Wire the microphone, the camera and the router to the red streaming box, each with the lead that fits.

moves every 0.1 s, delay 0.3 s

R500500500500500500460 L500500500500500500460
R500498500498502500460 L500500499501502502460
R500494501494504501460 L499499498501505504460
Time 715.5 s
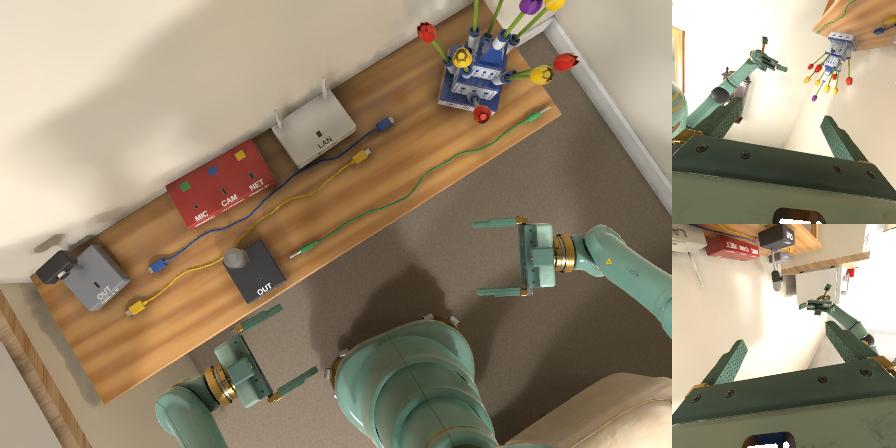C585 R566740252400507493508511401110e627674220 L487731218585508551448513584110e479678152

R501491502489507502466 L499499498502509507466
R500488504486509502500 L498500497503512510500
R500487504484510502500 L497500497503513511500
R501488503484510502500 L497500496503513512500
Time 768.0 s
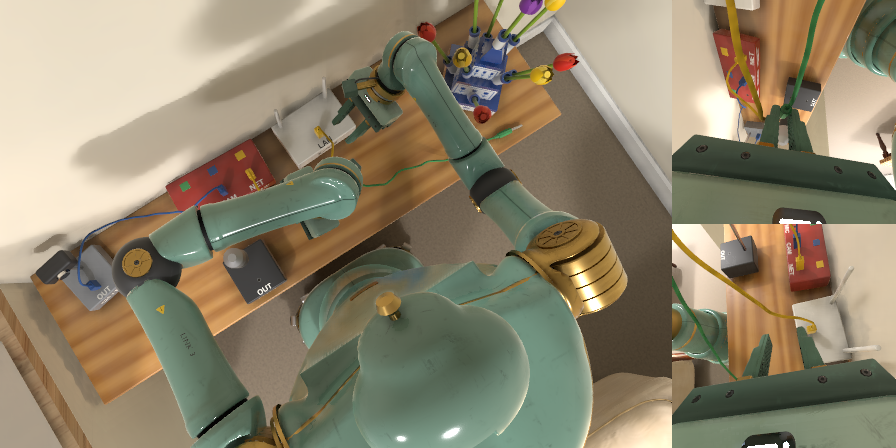C585 R507762316450578463442501581036e577743283 L480743273469595494548510413013e431687242

L473507500511494485500
L470515498511494485500
L468521497510494486500
L466528497510494486500
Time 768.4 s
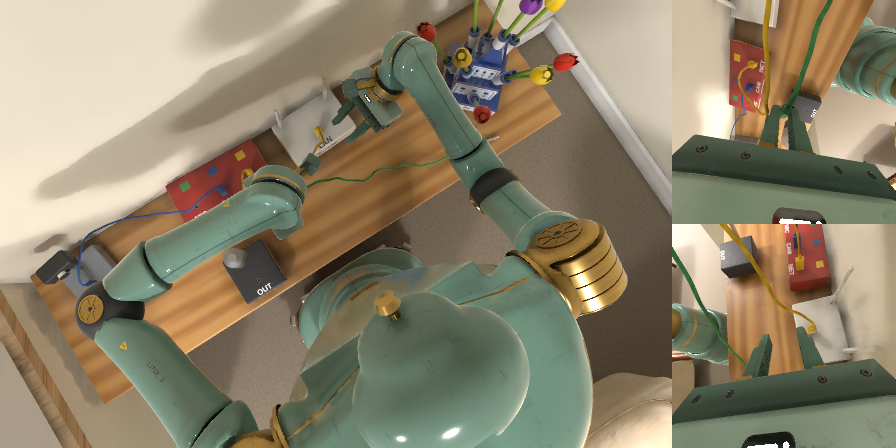C585 R507762316450578463442501581036e577743283 L470740274490599507558511419013e418698224

L465532497511494486500
L465536497511494486500e504530439
L464537498511494487500e510527447
L464539501510494487500
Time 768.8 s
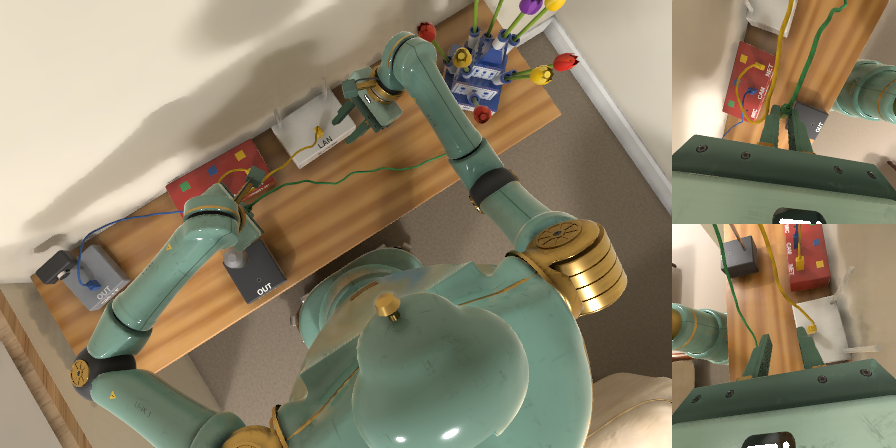C585 R507762316450578463442501581036e577743283 L457750273510597521567509426013e414713198

L465538503510494487500
L468534507510494488500
L471528509509493489500
L476520512508494490500
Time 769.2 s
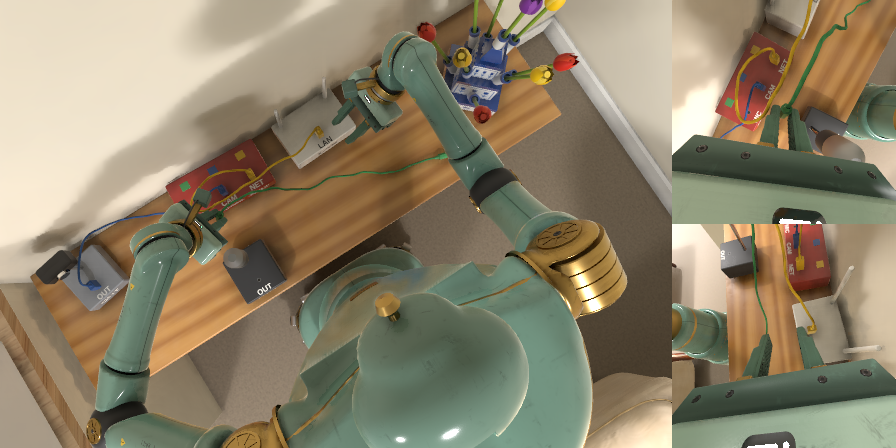C585 R507762316450578463442501581036e577743283 L442766272526589536574505433013e418721180

L480513514507495491500
L486506514506496493500
L491502512505497495500
L496500507503498497500
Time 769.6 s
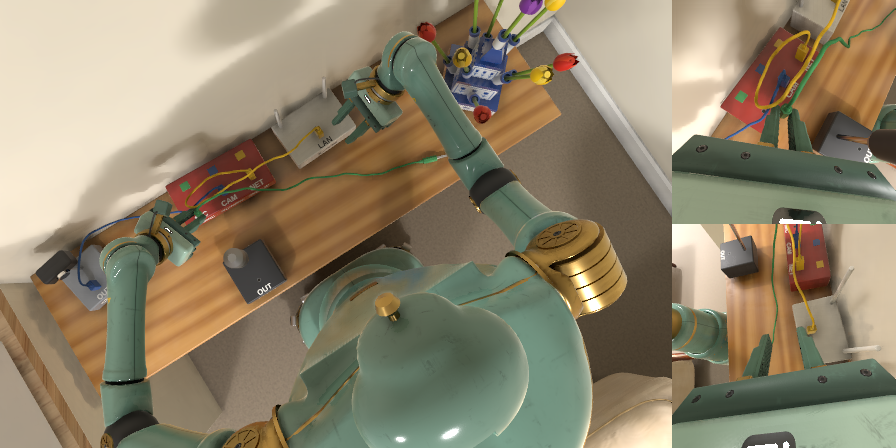C585 R507762316450578463442501581036e577743283 L429777276536579549580502440013e421725179

L499500503
hold
hold
hold
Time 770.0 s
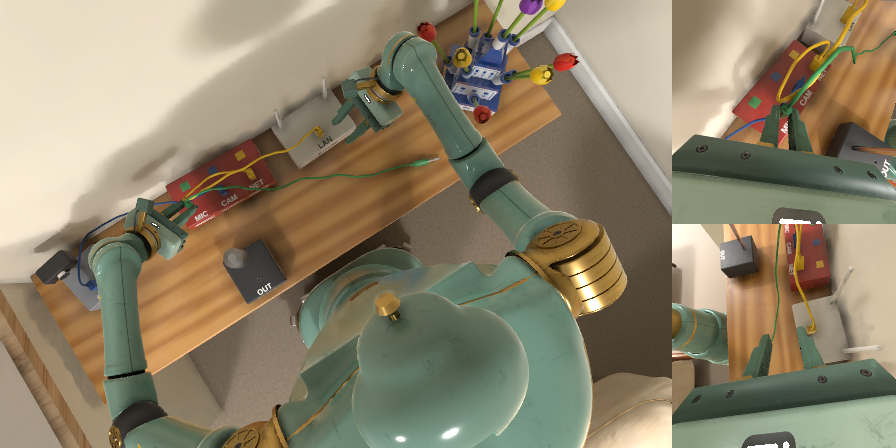C585 R507762316450578463442501581036e577743283 L426778280539574555582500443013e422727181

hold
hold
L500503500
L500507501
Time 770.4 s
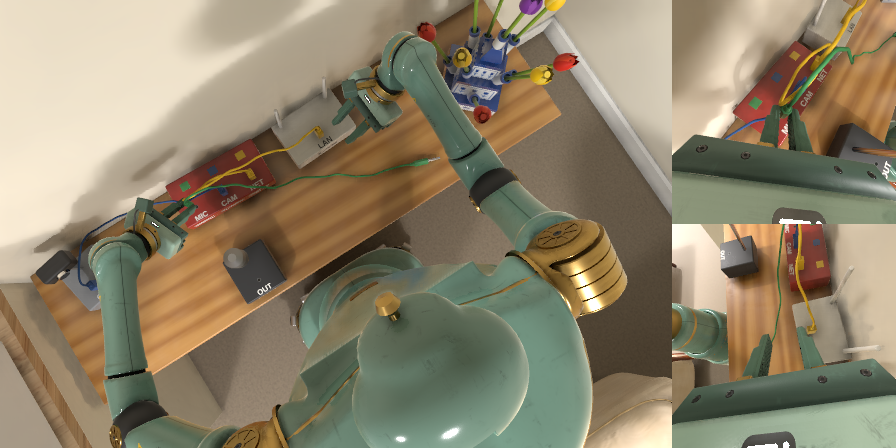C585 R507762316450578463442501581036e577743283 L426778280539574555582500443013e422727181

L500509501
L500508501
L500505500
hold
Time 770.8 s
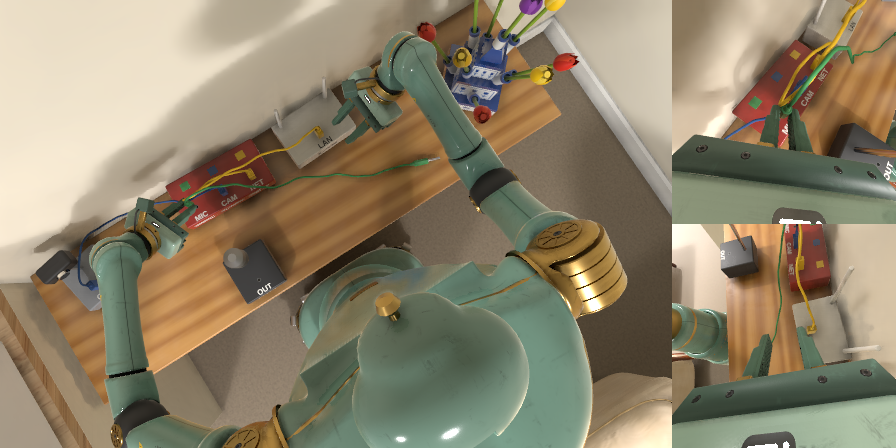C585 R507762316450578463442501581036e577743283 L426780281539574555582500443013e423728182

hold
hold
hold
hold
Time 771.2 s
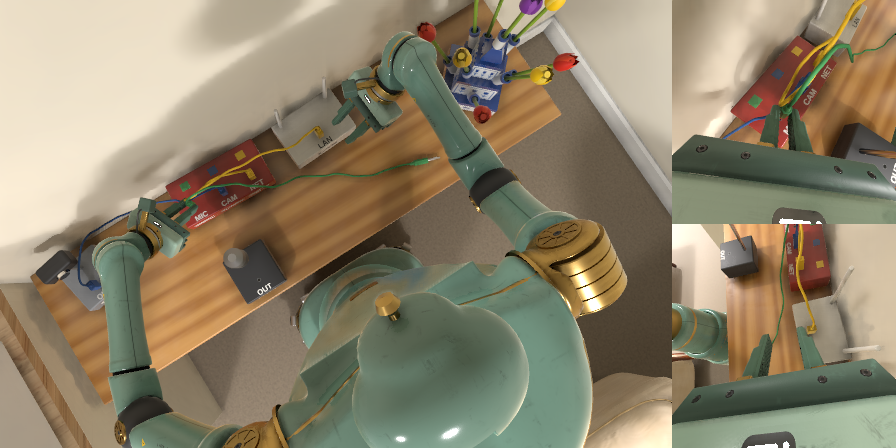C585 R507762316450578463442501581036e577743283 L426782281539574555582500443013e424728182

hold
L500500500
L500501500
L500503500499500500500
L500504500
L500505500500500501500
L500505500
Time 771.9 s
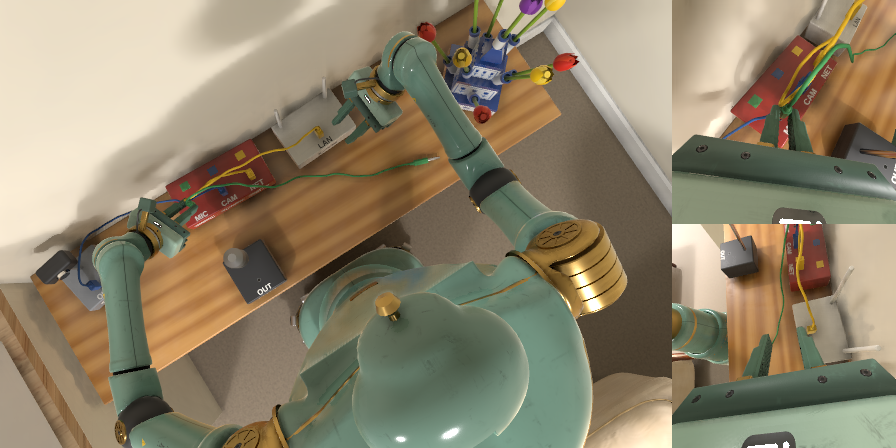C585 R507762316450578463442501581036e577743283 L426782281539574555582500443013e424728182

L500505500
L500505500
L500506500
L500506500
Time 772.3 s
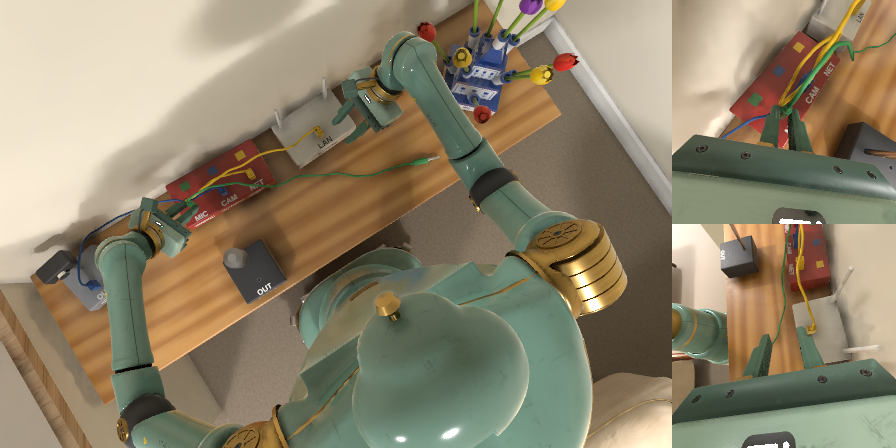C585 R507762316450578463442501581036e577743283 L426785281538575555582500443013e425729183

L500505500
L500506500
L501507500
L501507500
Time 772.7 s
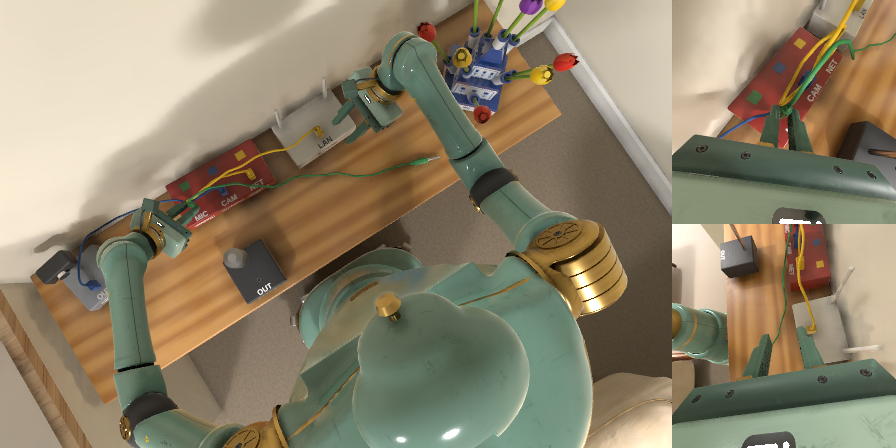C585 R507762316450578463442501581036e577743283 L426787281538574555582500443013e425730184

L500507500
L500509500
L500510500
L501511500
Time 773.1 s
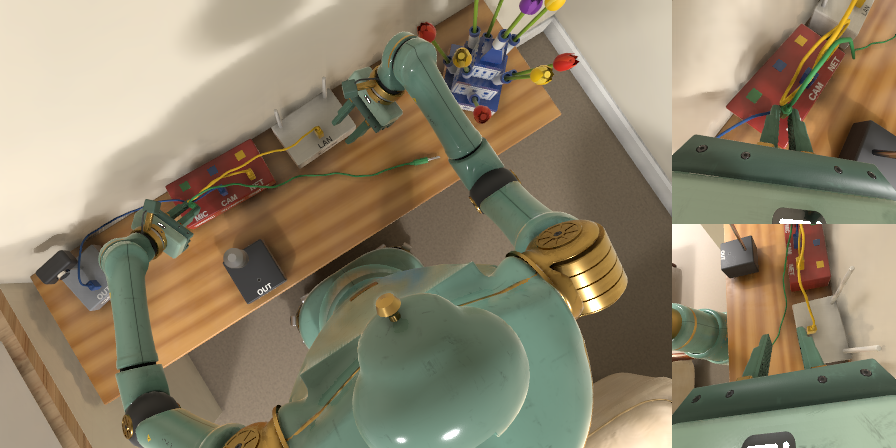C585 R507761316450578463442501581036e577743283 L426788281538574555582500443013e426731184

L501510500
L500508500
L500507500
hold
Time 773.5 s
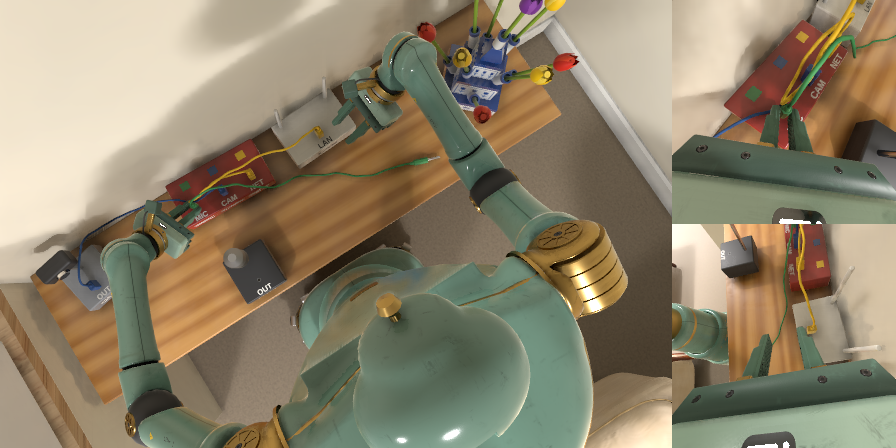C585 R507762316450578463442501581036e577743283 L426791281538574555582500443013e427731185

hold
L501502500
L501499500
L501498500
hold
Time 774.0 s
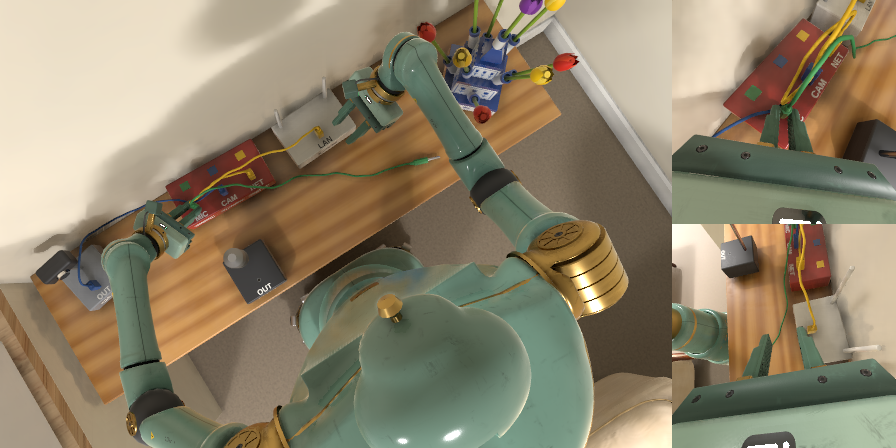C585 R507762316450578463442501581036e577743283 L426791281538574555582500443013e427731185

hold
L500498500500500499523
hold
hold
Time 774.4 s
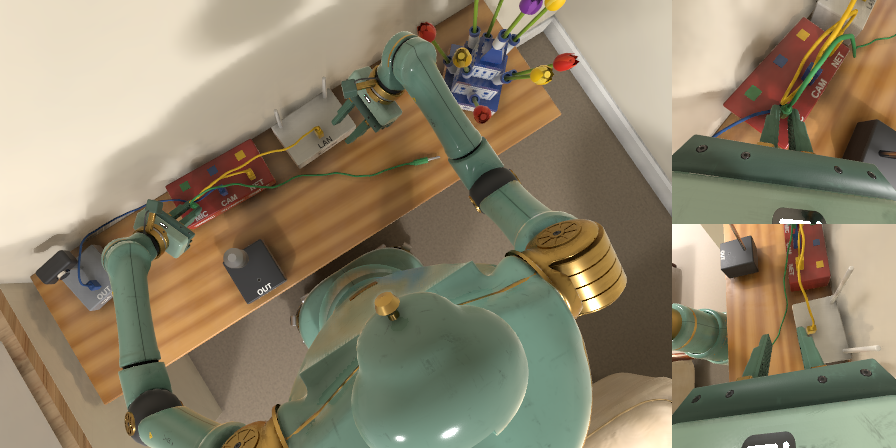C585 R507762316450578463442501581036e577743283 L426791281538575555582500443013e427731185

hold
hold
hold
hold
R501500499501500496500 L500498499
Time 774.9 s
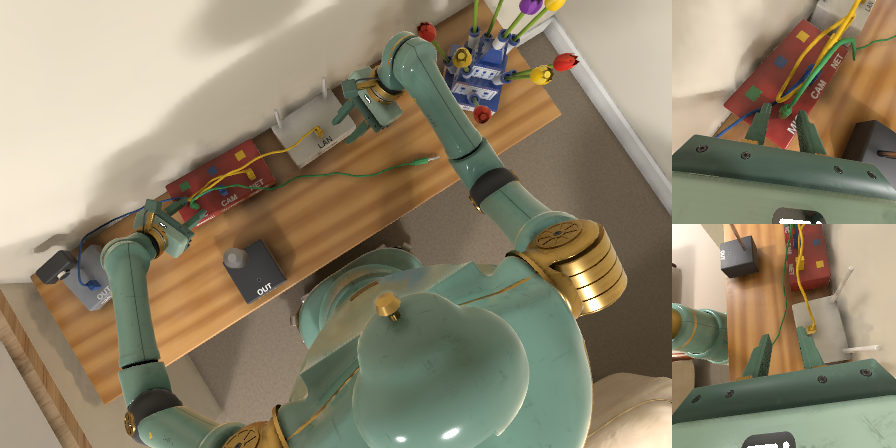C585 R507762316450578463442501581036e577743283 L426790281539574555582500443036e427731185

R503501498502500491500 L499495497
R504501498503500487500 L497493496
R505502497503500484500 L496492495
R506502496504499482500e507484526 L497492495
R507502496504499482500e506481527 L497492495
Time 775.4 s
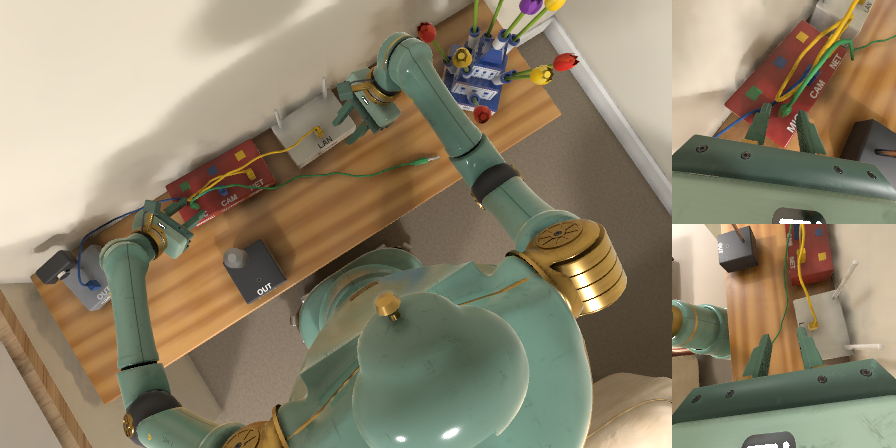C585 R508762316459584466442505581036e578741287 L425789280538574555582500443036e426730183

R508502496504499483500e505479527 L497492495
R509502495504499483500e503477527 L497491495
R510502494504498483500e502475527 L497491494
R511502493504498482500e499474526 L496491494
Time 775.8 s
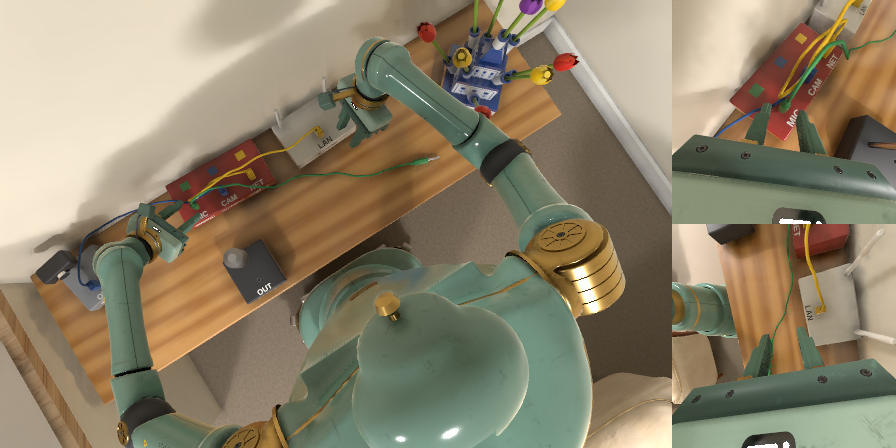C585 R510763314482594471444515582036e580734298 L423785278538574555582500443036e424729181

R512502493505498483500e495477522 L496492495
R513502493505498483500e493477519 L497492495
R514503493506498483500e492475518 L497490494
R515503492506498483500e490475517 L498490494
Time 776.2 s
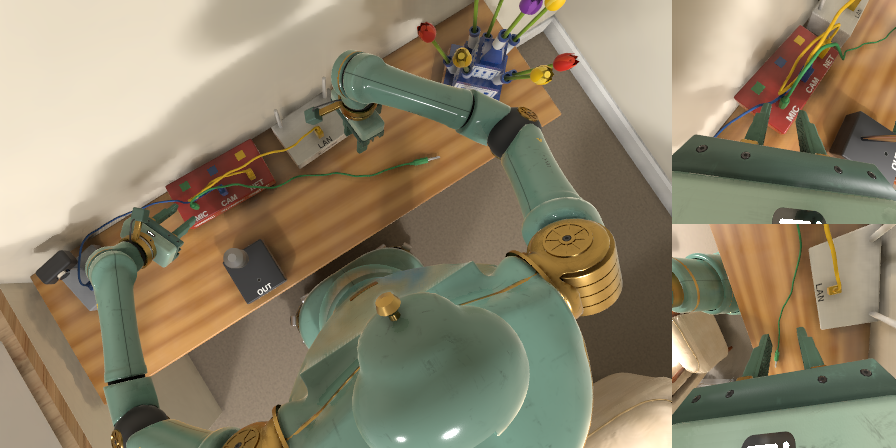C585 R515764311508597478447523582036e580724308 L422782276538574555582500443036e423727178

R517504491506498484500e489476515 L499490493
R518505492507498484500e488477513 L499489493
R520506492508499484500e486479510 L499488492
R521507491509499484500e485483507 L500489492
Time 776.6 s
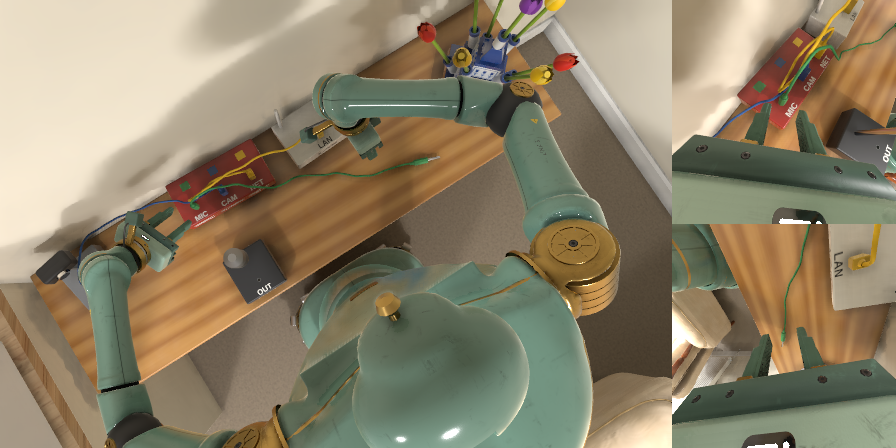C585 R521766308532594487451528582036e576714315 L421778273538574555582500443036e421725175

R522508491509499485500e485486505 L500489492
R525510491510500485500e486488504 L500489492
R527513493512502487500e489493501 L500489492
R529516495513503488500 L501488492
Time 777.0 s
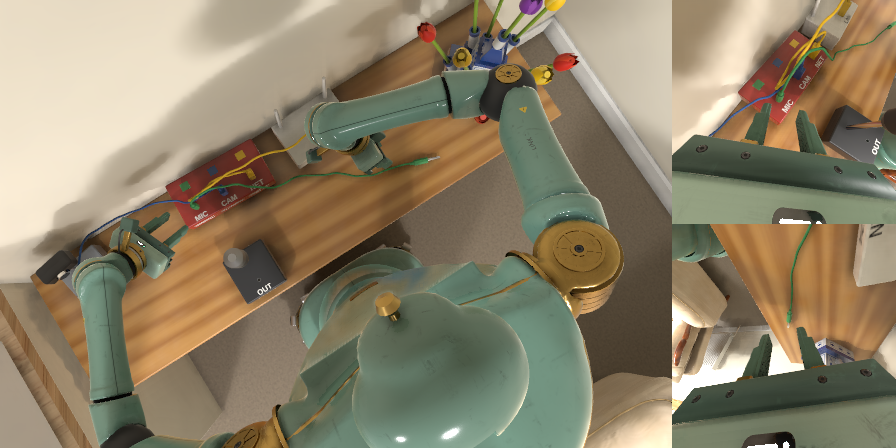C585 R530769305552585500456528585036e570706318 L421773270538574555582500443036e419722171

R530521498514504490500 L501488492
R531525502514506492500 L500489492
R529527507513507495500 L500489492
R525528511512507497500 L500489493
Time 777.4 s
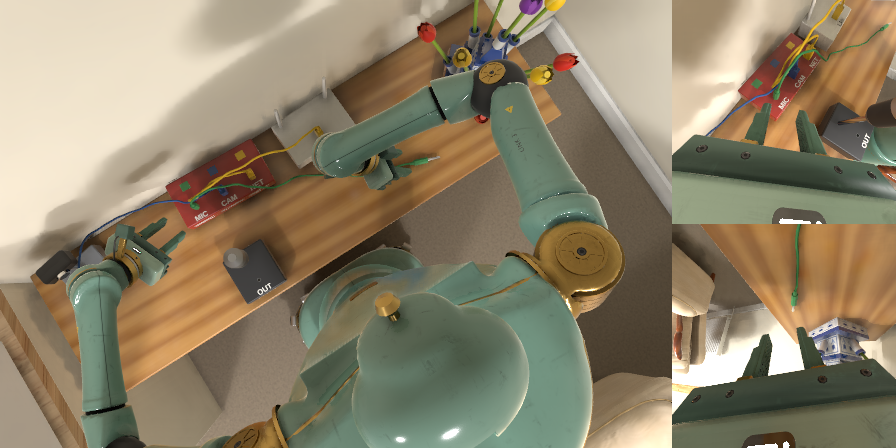C585 R542776303567573513463518591036e567705318 L421769267538574555582500443036e418718167

R518523512510506499500 L500491494
R512516510507504500500 L501493495500501500500
R506508506 L500496497
Re505505498
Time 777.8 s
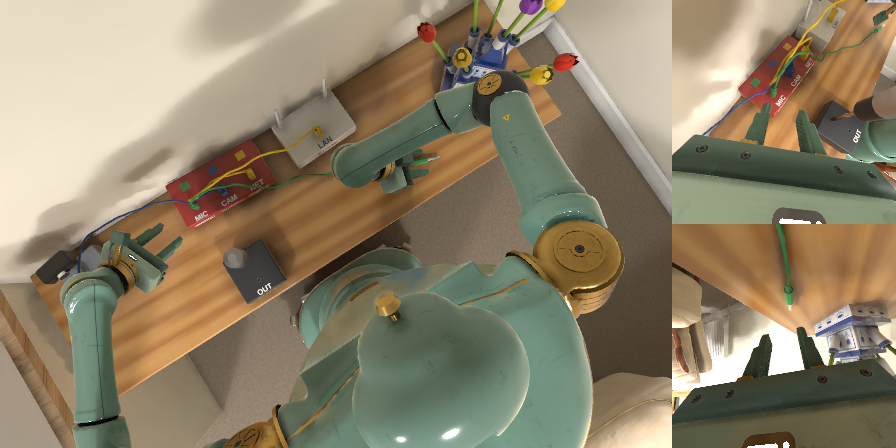C585 R552787307572567518474503596036e570711316 L421764264538574555582500443036e416715164

R500500500500500501500
hold
hold
hold
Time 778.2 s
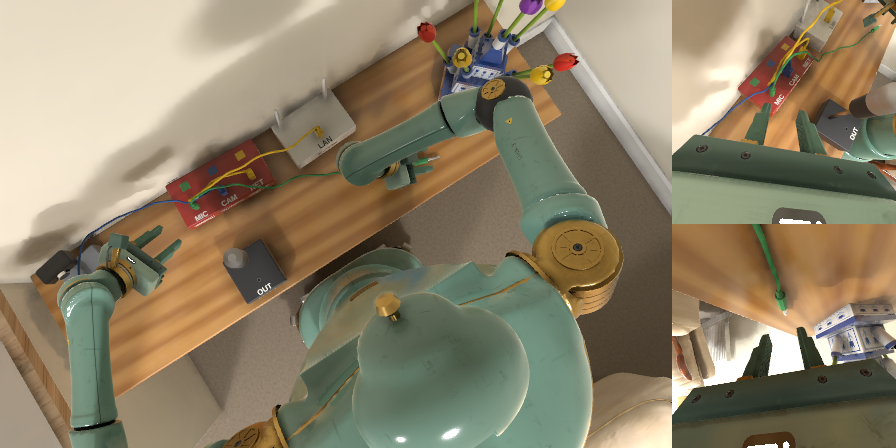C585 R554790308572567518475500597036e573713315 L421763263539574554582500442036e416715163

hold
R500511502500500500494
R500522504
R500524503
R500519502
R500516500
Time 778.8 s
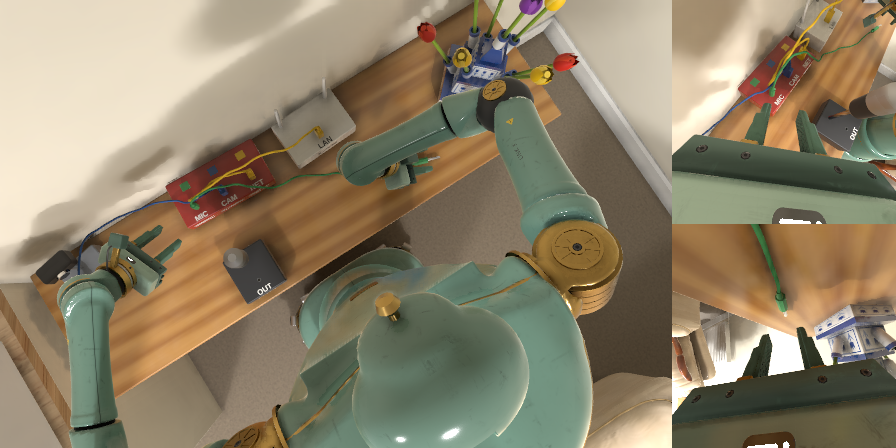C585 R554793309572567518475500597030e572717313 L421763263539574554582500442036e416715163

R500514500
R500508500
hold
hold
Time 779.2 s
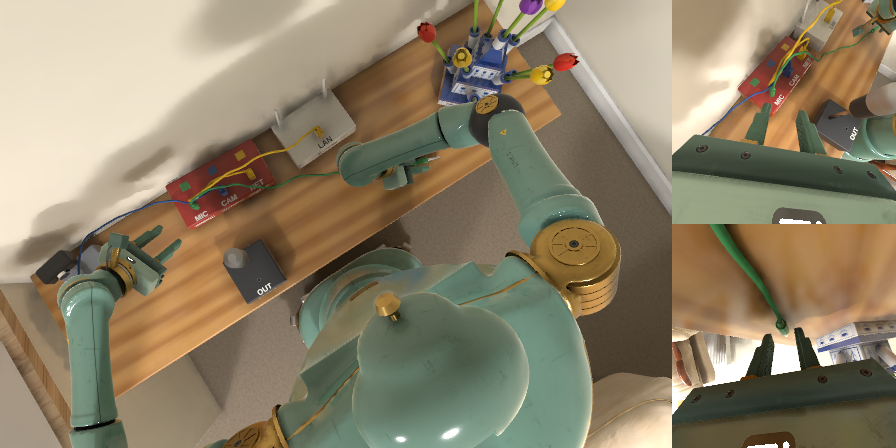C585 R554801310572567518475500597030e571722309 L421763263539574554582500442036e416715163

R500500500500500500470
hold
hold
hold
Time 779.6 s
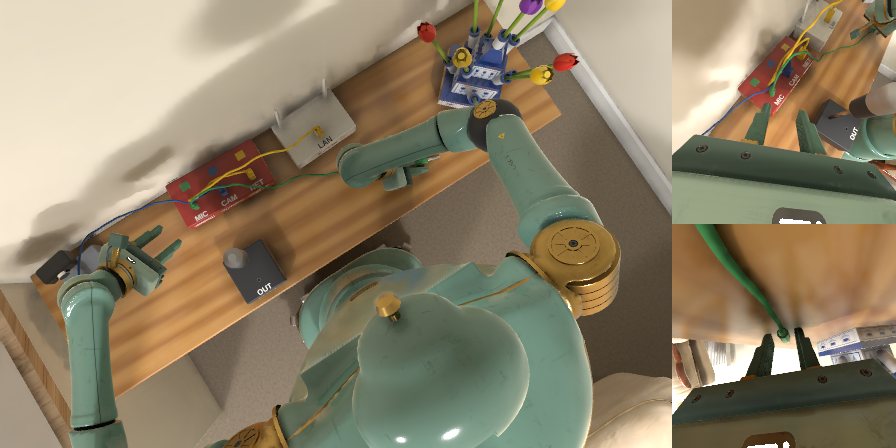C585 R554802310572567518475500597027e571722309 L421763263539574554582500442036e416715163

hold
hold
R499489499
R495479498500500502500
R485477491498500507500
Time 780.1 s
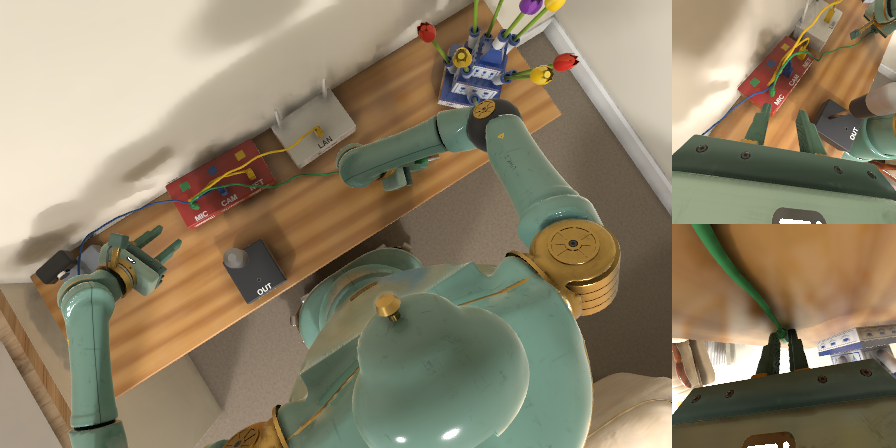C585 R554802310572566518475500597013e571722309 L421763263539574554582500442036e416715163

R476481483496500512500
R469486477494499515500e504496503
R467490474494499517500e505502500
R465491473494499518500e503504498
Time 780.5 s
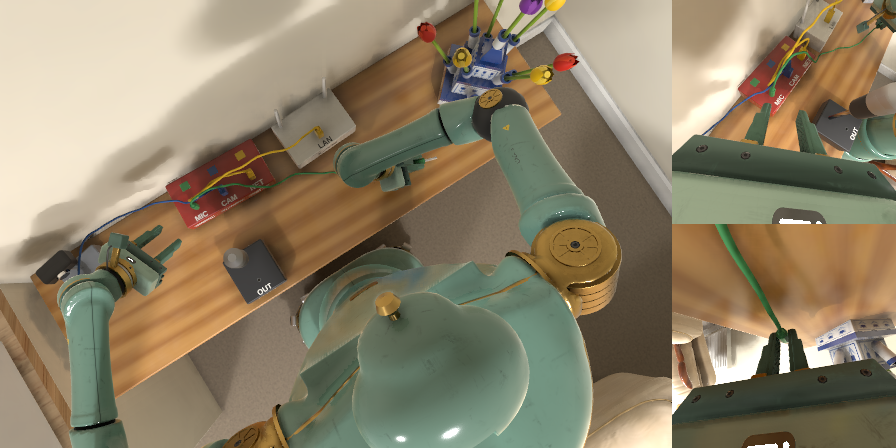C585 R548794306565574517475500597013e572717313 L421763263539574554582500442036e416715163

R464490472494498518500
R462490470494498518500
R461490469494499518500
R460489469494499518500
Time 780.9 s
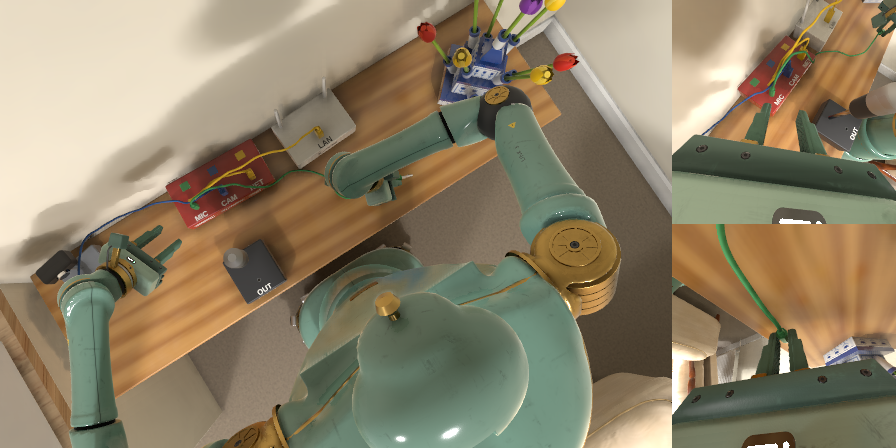C585 R533790295544589511472502596013e573718312 L421763263539574554582500442036e416715163

R459489468494499519500
R459489468494498519500e494513489
R459489467494498518500e493515487
R458489467494498518500
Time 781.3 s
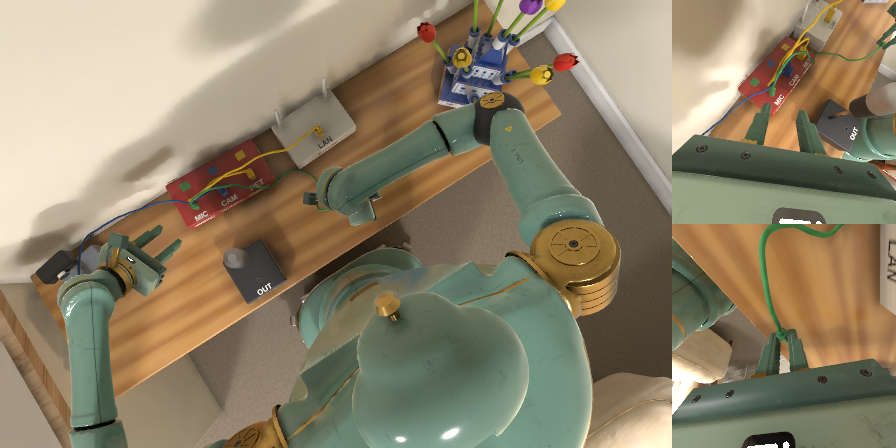C585 R516785282519598503470502595013e570720310 L421763263539574554582500442036e416715163

R458490467494499519500
R459491468494499519500
R459491468494498519500
R460493469494498519500
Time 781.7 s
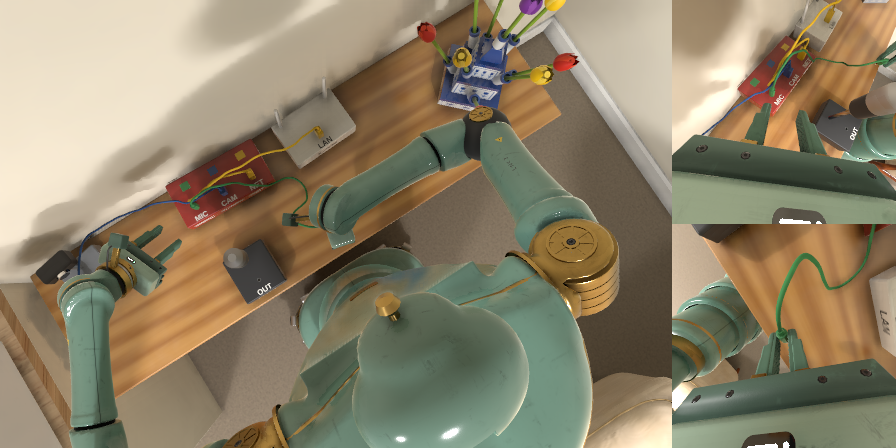C585 R499781268494600495467503594013e566726304 L421763263539574554582500442036e416715163

R461494470494499519500
R463495471494499519500
R465497472494498519500
R466499474494498519500
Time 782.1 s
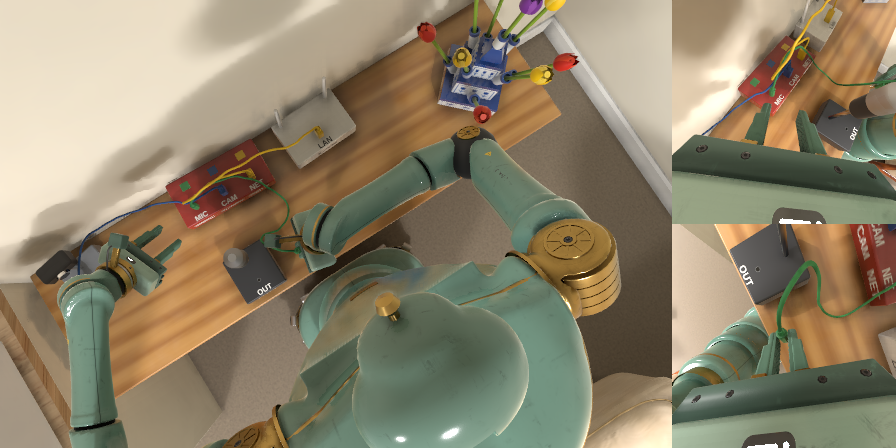C585 R482778255468594486465502593013e563732297 L421763263539574554582500442036e416715163

R469500478495499518500
R476501482496499515500
R484502487497499511500
R492502493498500506500
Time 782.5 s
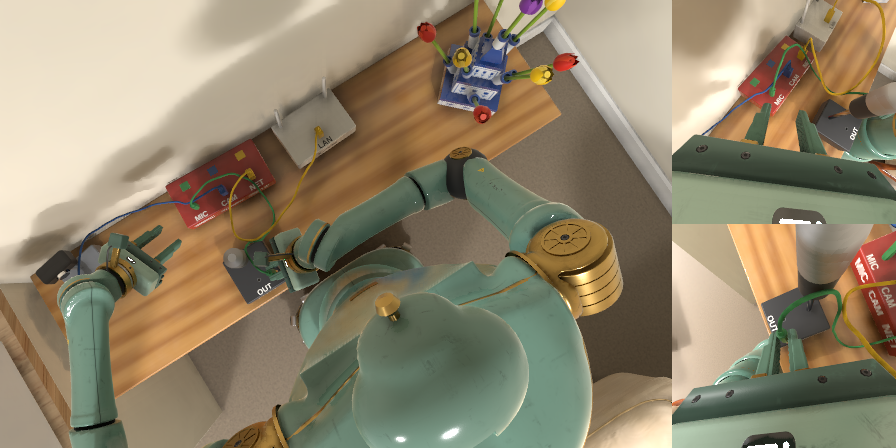C585 R467777244446581477462501592013e561738289 L421763263539574554582500442036e416715163

R497501498499500502500
hold
hold
hold
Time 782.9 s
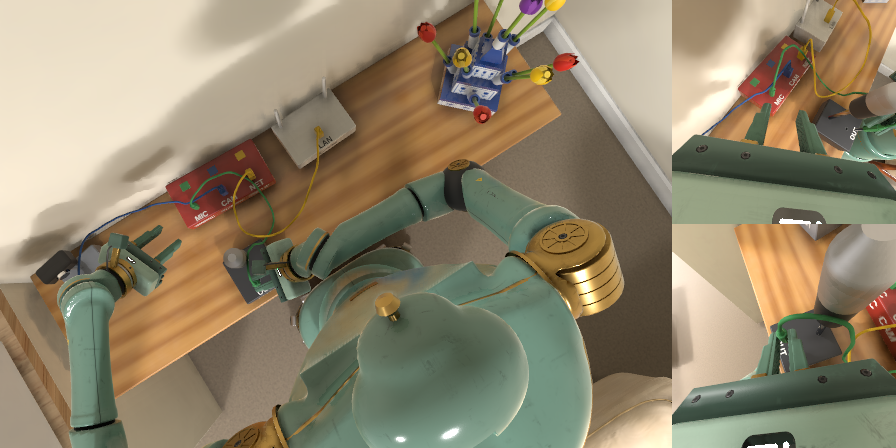C585 R463777240438574474461500592013e562740285 L421763263539574554582500442036e416715163

hold
hold
hold
hold
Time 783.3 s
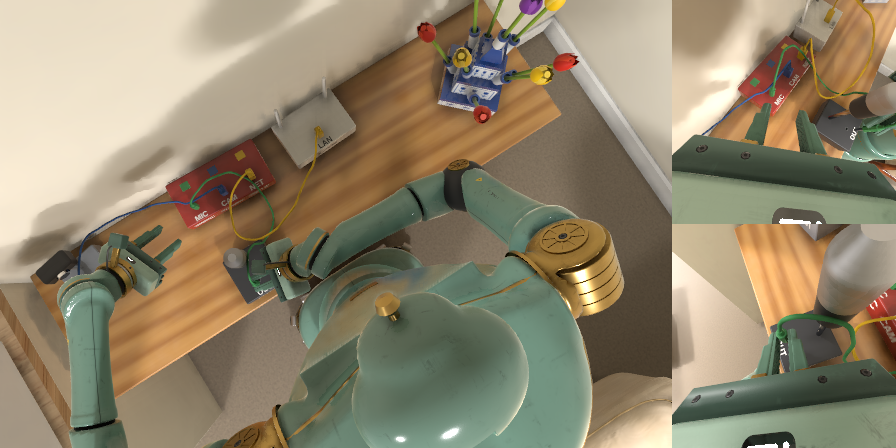C585 R463777240438574474461500592013e562739286 L421763263539574554582500442036e416715163

hold
hold
hold
hold
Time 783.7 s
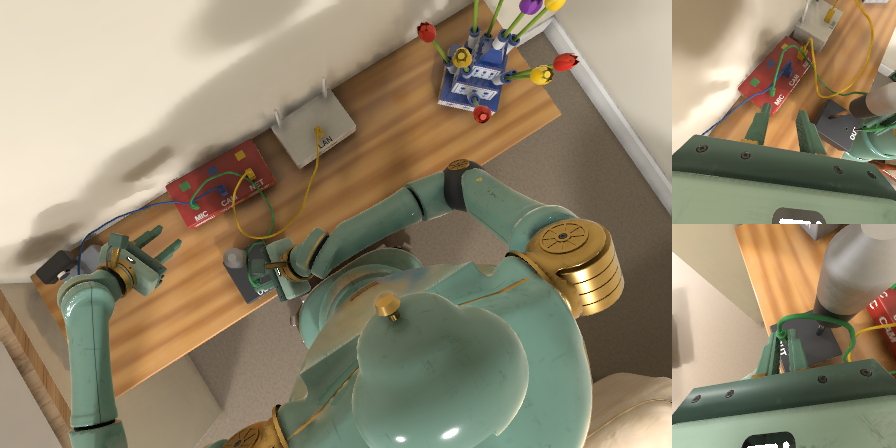C585 R463777240438574474461500592013e562739286 L421763263539574554582500442036e416715163

hold
hold
R500503501
R500506502500500501500
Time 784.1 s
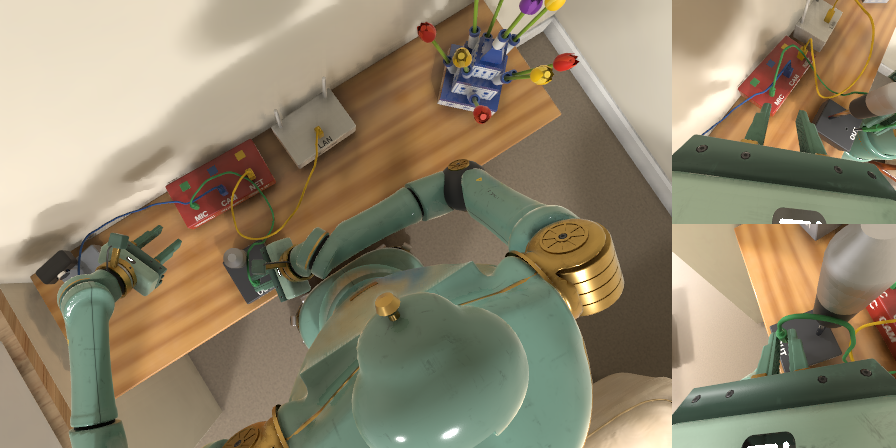C585 R463777240438574474461500592013e562739286 L421763263539574554582500442036e416715163

R499508503
R499507503
hold
R500501501
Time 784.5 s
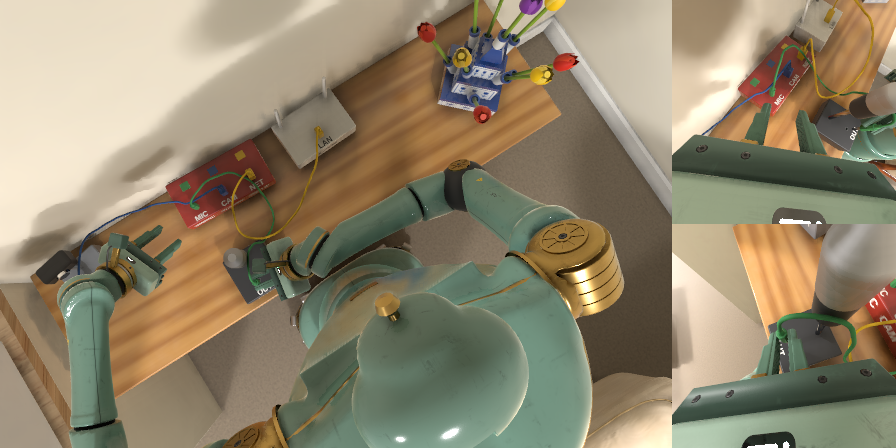C585 R462780241438574474461499592013e562740285 L421763263539574554582500442036e416715163

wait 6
R500501500
R500503500499500500500
R501504499
R501505499
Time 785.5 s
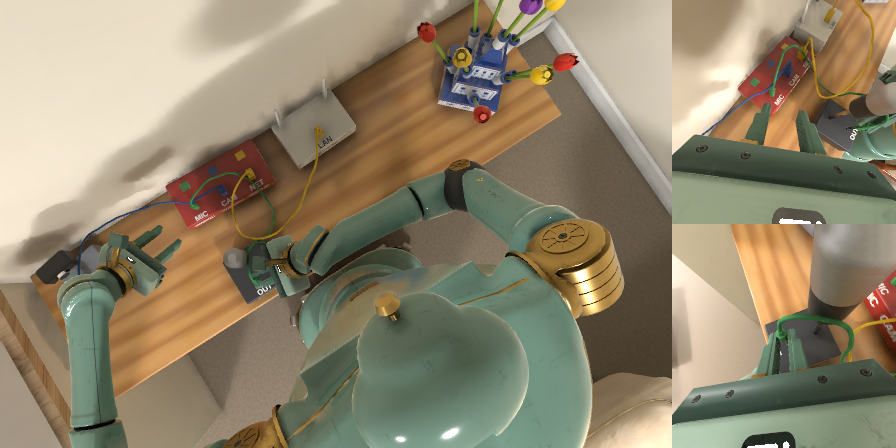C585 R462781242438574474461500592013e562740285 L421763263539574554582500442036e416715163

R500506500
R500505500
R500505500
R501505500
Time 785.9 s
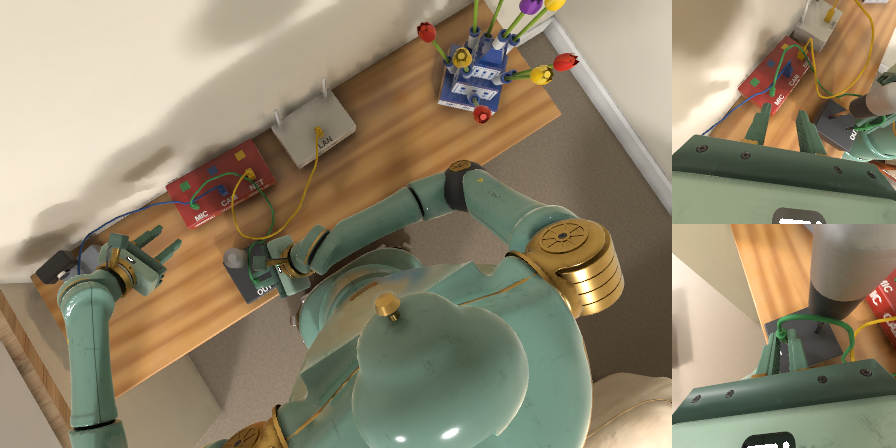C585 R462783242438573473461500592013e562740285 L421763263539574554582500442036e416715163

R501506500
R501506500500500499500
R501506499
R501507499
